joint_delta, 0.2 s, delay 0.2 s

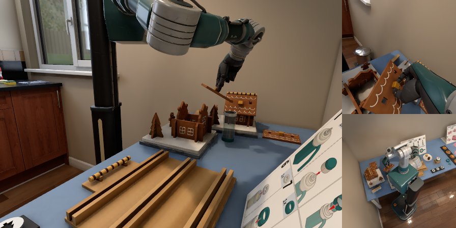R joints 48 46 -59 107 97 -76 -40, 403 -65 223, -23 -2 -97, -5 100 0, 7, tips 15 31 124, 16 61 126, 7 45 63, -10 43 56, -22 41 51. Torso joints 844. Base. Camera 303 -831 308, -11 96 -25, 99 12 2

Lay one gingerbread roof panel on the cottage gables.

R574335416385559317346493t501510497i501489497m500500500r500500500l500500500 B500500500
